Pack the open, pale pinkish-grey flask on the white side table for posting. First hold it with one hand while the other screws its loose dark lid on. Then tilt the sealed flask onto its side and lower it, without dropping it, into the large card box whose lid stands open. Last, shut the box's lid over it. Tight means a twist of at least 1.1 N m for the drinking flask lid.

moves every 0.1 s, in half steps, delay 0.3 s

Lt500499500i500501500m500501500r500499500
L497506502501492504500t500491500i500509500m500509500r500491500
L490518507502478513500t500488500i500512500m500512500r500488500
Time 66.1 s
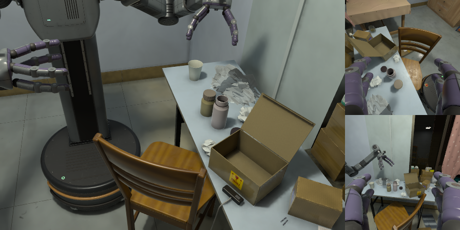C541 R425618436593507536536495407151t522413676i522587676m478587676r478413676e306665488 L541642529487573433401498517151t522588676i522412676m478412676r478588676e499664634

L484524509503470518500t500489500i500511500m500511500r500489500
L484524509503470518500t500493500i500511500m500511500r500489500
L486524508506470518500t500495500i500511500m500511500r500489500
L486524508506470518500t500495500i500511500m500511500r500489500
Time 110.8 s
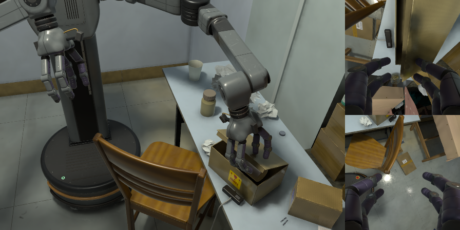C541 R427644444527591468487471405099t522441676i522559676m478559676r478440676e312630470 L568697421535592481576485563059t522540676i522462676m478462676r478538676e524617537

L493528497t500503501
L497520500m500495501
Li500498500
hold
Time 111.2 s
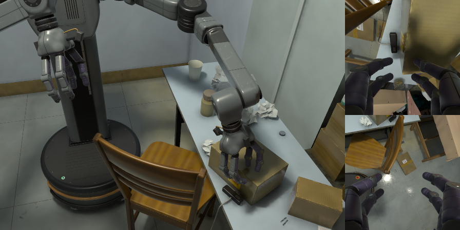C541 R427644444527591468487471405099t522441676i522559676m478559676r478440676e312630470 L565707419535592481576485563052t522537676i522465676m478465676r478535676e520622533

hold
L500462503t501504501i500495500m500496500r500504500
L497420507497502502500t501514500i500487500m500487500r500513500
L489400525492502503500t500521500i500480500m500480500r500520500
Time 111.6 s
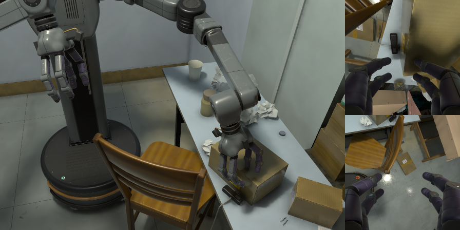C541 R427644444527591468487471405099t522441676i522559676m478559676r478440676e312631471 L564707419535592481576484563056t522538676i522463676m478462676r478538676e520623532

L479410549492504506500t500521500i500478500m500478500r500522500
L472420564490506507500
L468430572489506508500r500508499
L464436574490506510500
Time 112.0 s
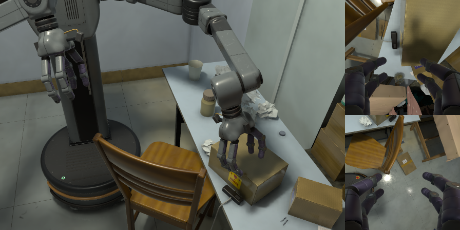C541 R427644444527591468487471405099t522441676i522559676m478559676r478440676e312631470 L562692422534591477577487563090t522556676i522447676m478447677r478553677e525617539

L468440569490506510500
L480462544
hold
hold
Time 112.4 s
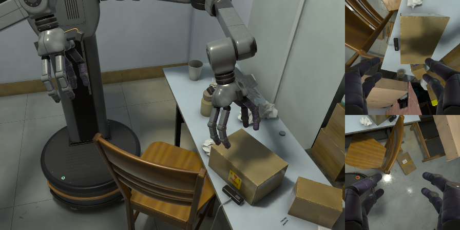C541 R428644444527591468487471405099t522441676i522559676m478559676r478440676e312631470 L555676437527590467580497560109t522564676i522436676m478436676r478564676e534613562

L500502497501500502500
hold
hold
hold
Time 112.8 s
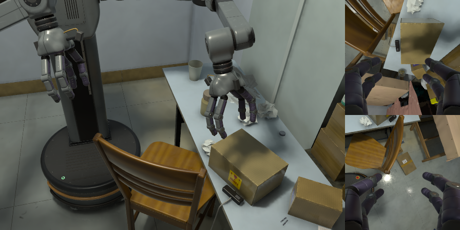C541 R427644444527591468487471405099t522441676i522559676m478559676r478440676e312631471 L553673441526590466581499559110t522565676i522436676m478436676r478564676e535612570

hold
hold
hold
hold
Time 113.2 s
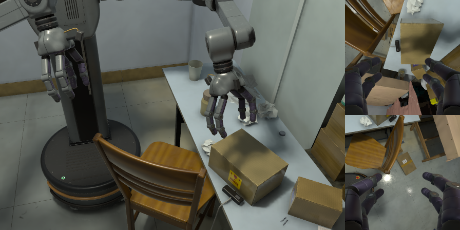C541 R428644445527591468487471405099t522441676i522559676m478559676r478440676e312631470 L553673441525590466581500559110t522565676i522436676m478436676r478564676e535612570

hold
hold
hold
hold
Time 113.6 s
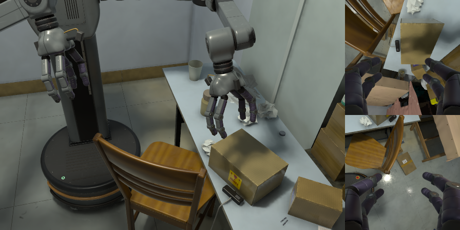C541 R428644444527591468487471405099t522441676i522559676m478559676r478440676e312631470 L553673441525591466581500559110t522565676i522436676m478436676r478564676e535612570

hold
hold
hold
hold
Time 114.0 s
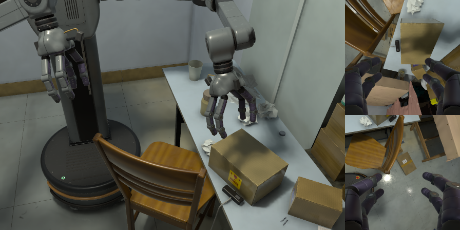C541 R428644444527591468487471405099t522441676i522559676m478559676r478440676e312631470 L553673441525591466581500559110t522565676i522436676m478436676r478564676e535612570

done
